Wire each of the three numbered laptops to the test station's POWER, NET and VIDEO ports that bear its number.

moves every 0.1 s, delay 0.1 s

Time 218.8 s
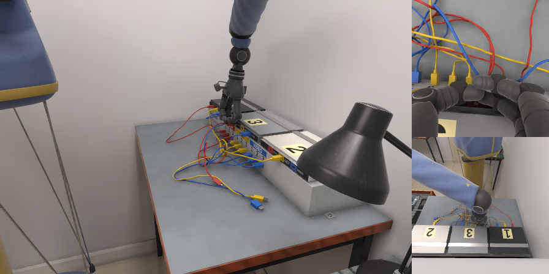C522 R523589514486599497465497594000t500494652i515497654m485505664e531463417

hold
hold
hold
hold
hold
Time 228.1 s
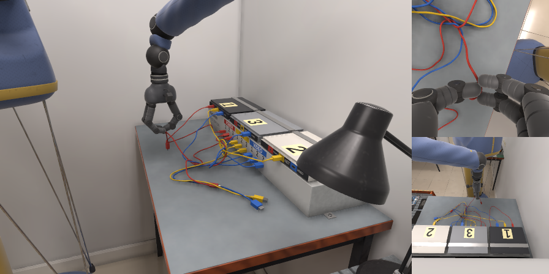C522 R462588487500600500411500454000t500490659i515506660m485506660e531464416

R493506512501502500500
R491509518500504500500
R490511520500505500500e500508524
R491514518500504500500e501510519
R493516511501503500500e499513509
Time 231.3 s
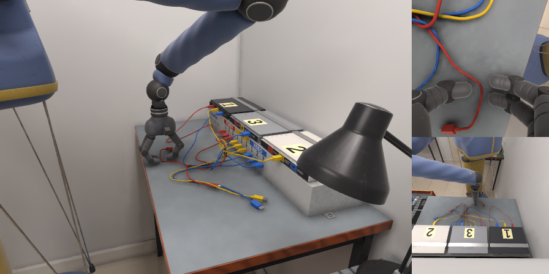C522 R461616484500600501408500460025t500475658i515523660m485523660e530482416

R497492500
R497481502500501500500e501487498
R498465506500503500500e502477500
R499451511500506500500e502470501
R501446516500508500500e502467502
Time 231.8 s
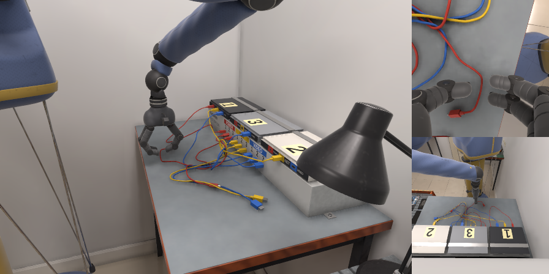C522 R461605485500600501407500463025t500475658i515522660m485523660e531477416

R504448523501514501500
R507457531502524501500e501472506
R508478534502530501500e501485513
R507506534502529501500
R505527528502522500500
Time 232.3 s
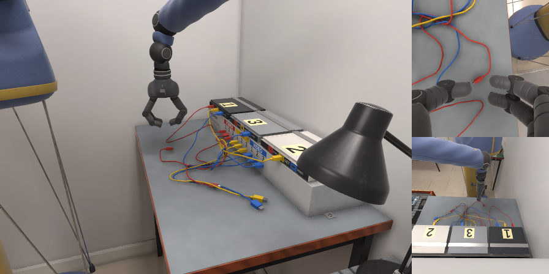C522 R464587502499600505400499506025t500475658i515522660m485523660e531464424

R504535520502514500500
R501536514501507500500e499524510
R501536510501504499500e498523510
R500531509501503499500
R500523507501503500500
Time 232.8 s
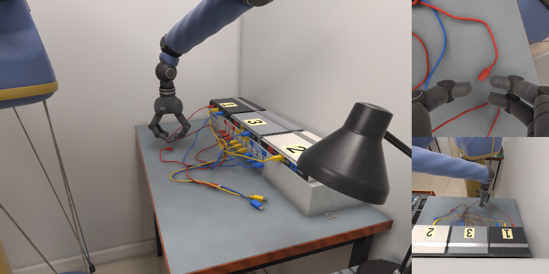C522 R466605509501600506402499521025t500475658i515522660m485523660e531474431

R500513504
R499505501
R498500500
hold
hold
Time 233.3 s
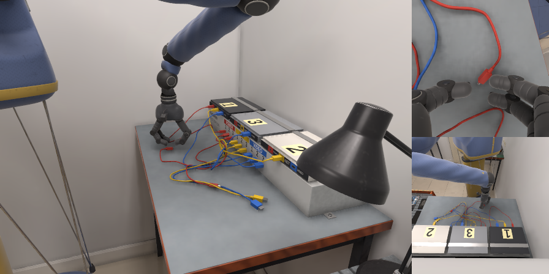C522 R466610511500600507403499523025t500475658i515522660m485523660e530479433

R494499497494511501500
R490500494488522503500
R489501493485526504500e497502528
R489503493486525505500e497504520
R493506495491517503500e499504509
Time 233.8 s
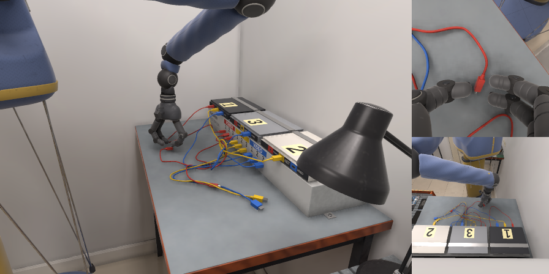C522 R463611508495600491414500551025t500475658i515522660m485523660e529479441

R496508497496507502500
R499507498
R499505499
hold
R498500501
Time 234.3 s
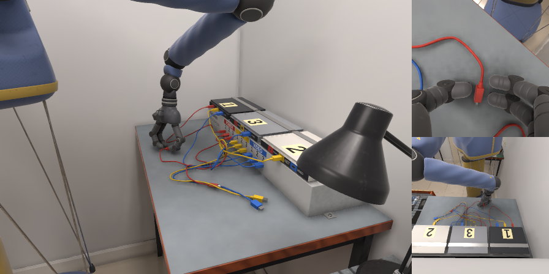C522 R462615507491599486420501560025t500475658i515522660m485523660e528482444

hold
hold
Rt500505500i500496500m500496500
Rt500506500i500495500m500495500
Ri500495500m500495500
Rt500503500i500495500m500495500
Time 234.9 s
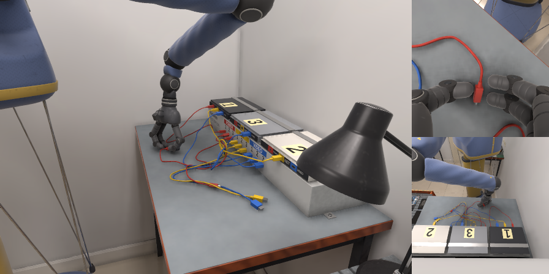C522 R462615507491599486420501559018t500479658i515520660m485520660e528482445

Rt500503500i500495500m500495500
Ri500495500m500495500
Rt500503500i500495500m500495500
Rt500504500i500495500m500495500
Rt500499500i500495500m500501500
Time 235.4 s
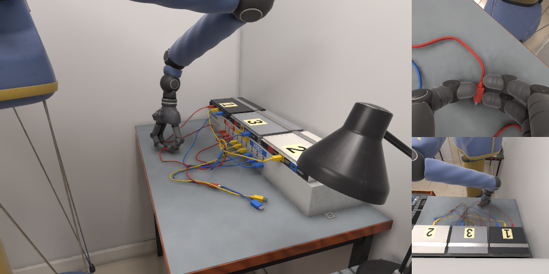C522 R462615507491599486420501559008t500483659i515513660m485513660e528482445

Rt500501499i500499499m500499499
Rt500510494i500492495m500491495
Rt500520488i500486491m500483491
Rt500525482i500480487m500479487
R499497500t500525482m500479487
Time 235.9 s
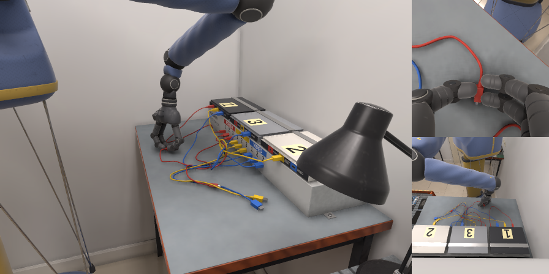C522 R462615507491599486420501559004t500484659i515509659m485512660e528482445

R499495500
R498492500
R498490500m500478487
R499492500
hold
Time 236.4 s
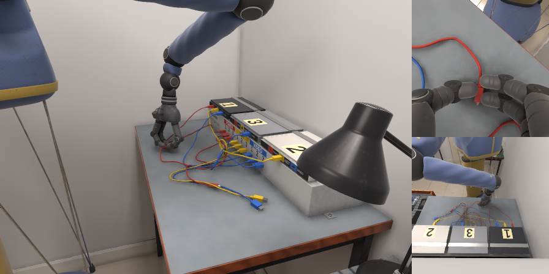C522 R462612507491599486420501559003t500485659i515508659m485512660e528481444

hold
hold
R500490500500501499500
R503480500500502499500
R509468500501503499500
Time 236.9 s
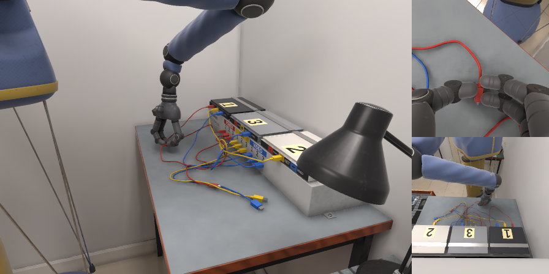C522 R463608507492599487420502561003t500485659i515508659m485512660e529478443

R516459500502505499500e505474474
R522455501503507499500e504469470
R527458501503508498500
R534466501504510497500
R541476501504512497500
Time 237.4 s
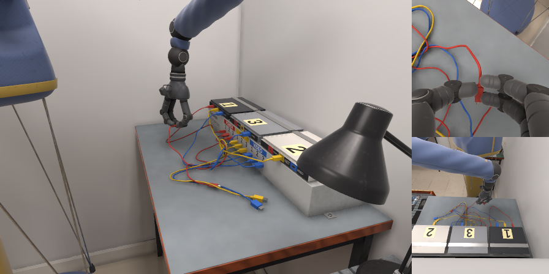C522 R476587508494600494429500571003t500485659i515508659m485512660e531464427

R546486501504513496500
R548494501505514495500
R548498501505514495500e498498468
R547499501505513495500
R543501502505513494500
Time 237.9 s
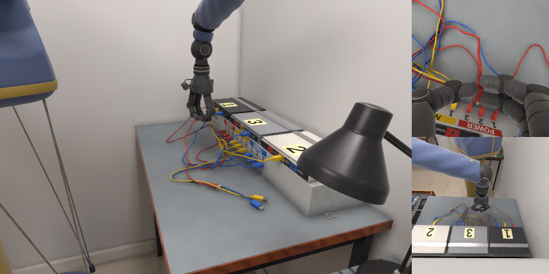C522 R499584508499600502447498585003t500485659i515508659m485512660e531462413

R538504502504513494500
R527507502503511495500
R515508502503508496500
R505504501502505497500
R500500500
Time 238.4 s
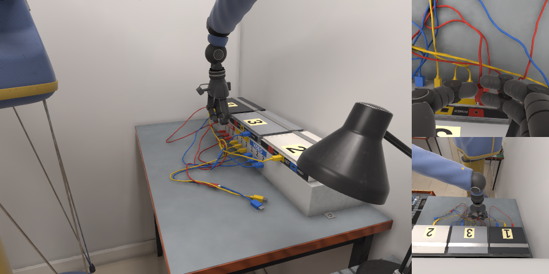C522 R515587510507599508464495593003t500485659i515508659m485512660e530464406

hold
R498499500
R499499501
R504500503499499499500
R509501505
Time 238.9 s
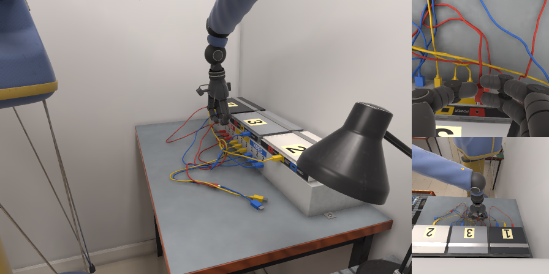C522 R516587510508599508465496593003t500485659i515508659m485512660e530464405

R511502505499499499500e501498507
R511502505
R507501504499500500500
R505501503
R503503502
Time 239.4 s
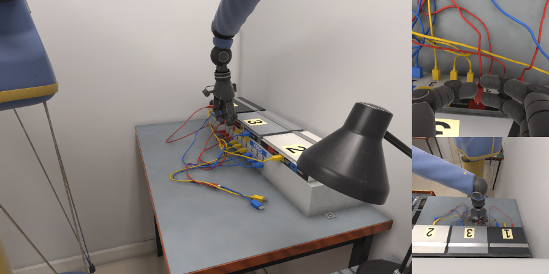C522 R522589512509599506464498593003t500485659i515508659m485512660e531464410

R502503501500500499500
R502501501
R502499501
R501498501
R502498501
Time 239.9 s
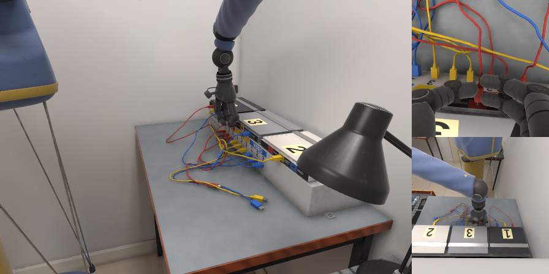C522 R523591513509599506464498593003t500485659i515508659m485512660e531465410

hold
hold
R501498501
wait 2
R503498502
R505498502
R506498503
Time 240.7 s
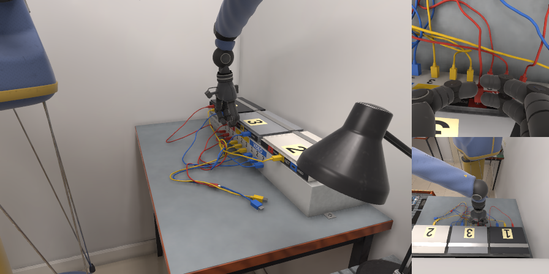C522 R524591513509599506464498593003t500485659i515508659m485512660e531465410

R507498503
R507498503
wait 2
R501498501t500523484i500484490m500481489
R499498501t500511492i500495496m500492495
R497495501t500497499i500509500m500506499
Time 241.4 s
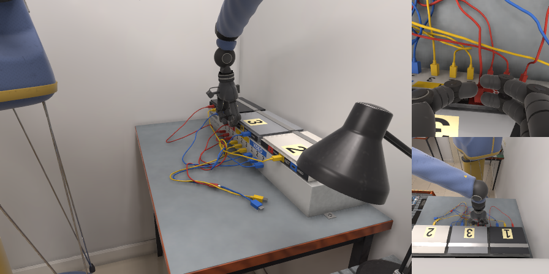C522 R525590513510599506464498593003t500485659i515508659m485512660e531465411

R496490498t500491501i500514501m500511500
R491483485500504500500t500490501i500515502m500512500
R487479470499508501500t500493500i500508501m500508501
R485486454499509501500t500498499m500502500e494495460
R484494445499509501500
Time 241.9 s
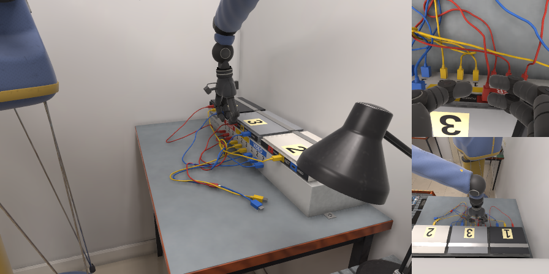C522 R522585507510599505469498595025t500475659i515523660m485523660e530463404

R483499441499510501500m500499500
R483500441499510501500
R484498443499510501500
R483498443499510501500
R483501443499509501500
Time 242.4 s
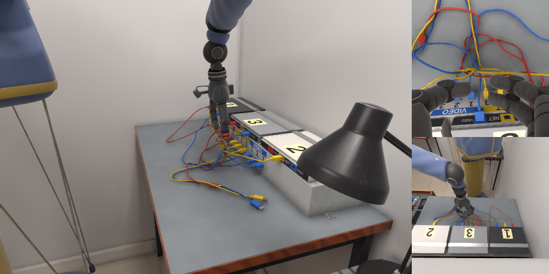C522 R515584477509600503487498599025t500475658i515523660m485523660e523464375

R484504445499509501500
R487513453499508501500
R489522461499507501500
R491529471499505501500
R493531479500503500500
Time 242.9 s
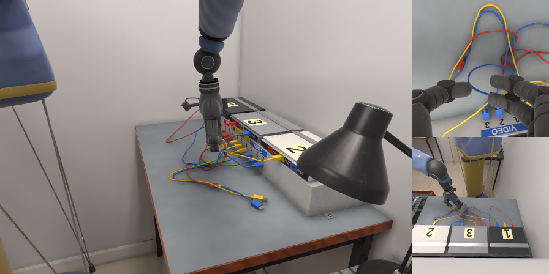C522 R508590450508600501502499600025t500475658i515523660m485523660e511467350

R494532483500503500500
R494531484500503500500
R495525487500502500500
R496517491
R498507496
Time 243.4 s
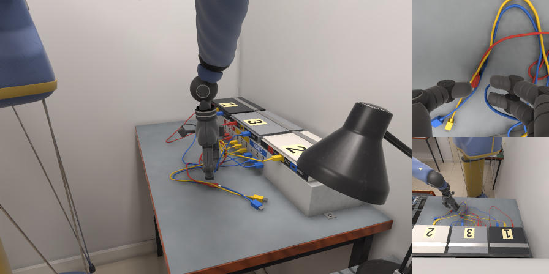C522 R505607440507600500508499600025t500475658i515523660m485523660e508471346

hold
R499498500500501500500
hold
hold
R498490501
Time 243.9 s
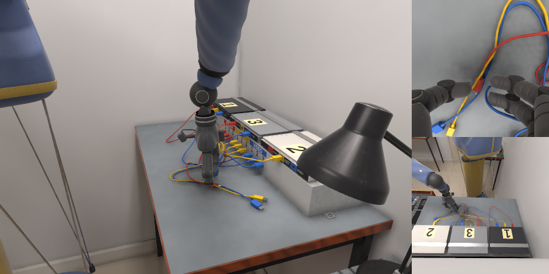C522 R505609439507600500509499600025t500475658i515523660m485523660e508471345

R498481501t500505498i500496499m500496499
R498472500t500502500i500498500m500498500
R496468501500502500500t500507497i500494498m500494498
R490472507500511500500t500499501i500500501m500500501
R482480514500521501500t500504498i500496498m500495498
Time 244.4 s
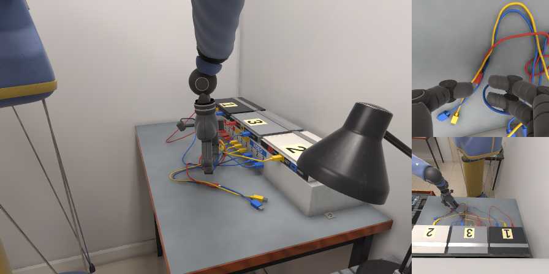C522 R504597440507600500512499599016t500480657i515519659m485519659e506469342

R478491518500528502500t500497502i500502501m500501501
R476501518500532503500m500501501
R478511516501533503500m500503501e513503522
R480518513501532502500
R481522512501532502500
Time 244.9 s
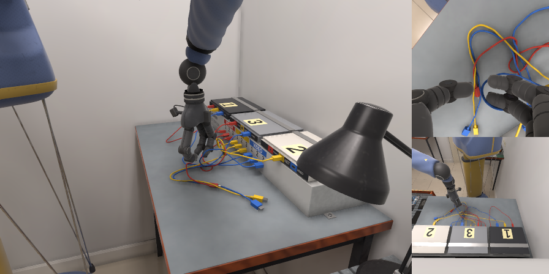C522 R494596448503600498556499583020t500478659i515520660m485521660e513470353

R482523511502531502500
R486518509502525501500
R490512506502517500500
R494506503501509500500m500498499
hold
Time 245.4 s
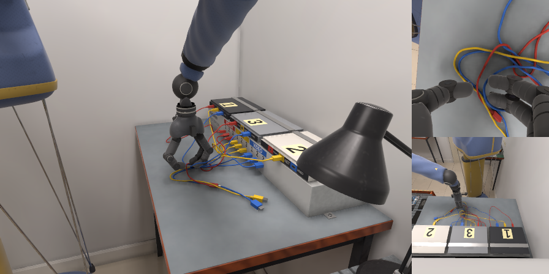C522 R487607453501600500589500545021t500478659i515520660m485523661e517476362

hold
Rm500497499
R498499500
R498505500
R497512500
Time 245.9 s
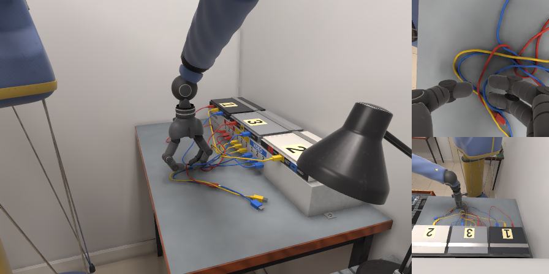C522 R487608453500600500590500544021t500477659i515520660m485522660e517476362

R497516500501501500500m500497500
R497515500
R498509499
R498502499500500500500
Rm500498499
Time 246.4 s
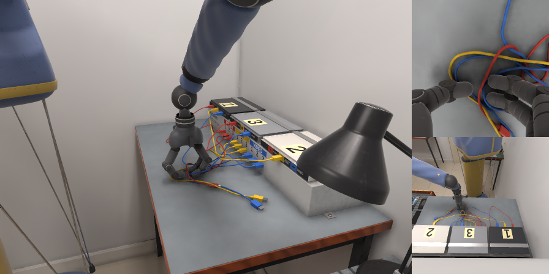C522 R486615453500600500590500544021t500477659i515520660m485520661e517479363

hold
Rt500504500i500496500m500494499
Rt500505499i500495500
Rt500505500
Rt500504500i500495500m500494500
Rt500503500i500495500
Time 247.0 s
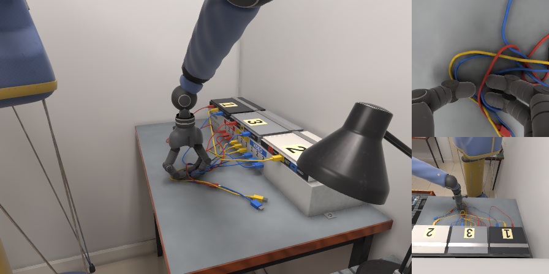C522 R486615453500600500590500544013t500482658i515517660m485517660e517479363

Rt500503500i500495500m500494499
Rt500504500i500495500m500493499
Rt500504500i500495500m500498499
Rt500505500i500495500
Ri500494500
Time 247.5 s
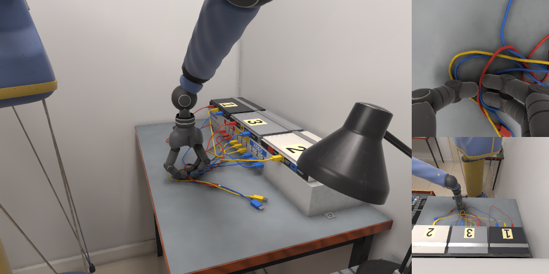C522 R486615453500600500590500544003t500486659i515510661m485514661e517479363

Rt500505499i500494499
Rt500501499i500498499
Rt500504497i500497497m500495497
Rt500506495i500495496m500492496
Rt500508495i500493496m500491496
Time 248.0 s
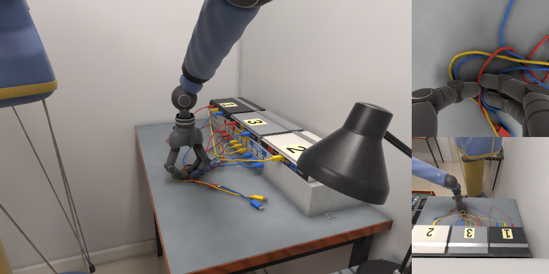C522 R486615453500600500590500544000t500489659i515508661m485515661e517479363

hold
Re496505494
hold
R498499500e495507492
Re495507491
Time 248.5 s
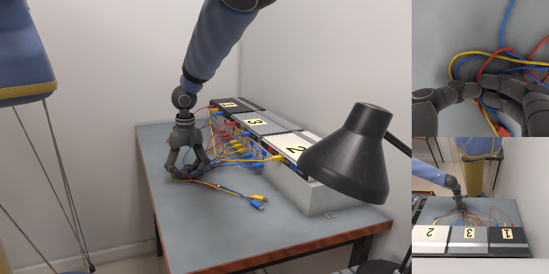C522 R486615453500600500590500544000t500490658i515507660m485513660e517480362

R498499500e495507491
Re495507492
Re495507492
Re495507492
hold
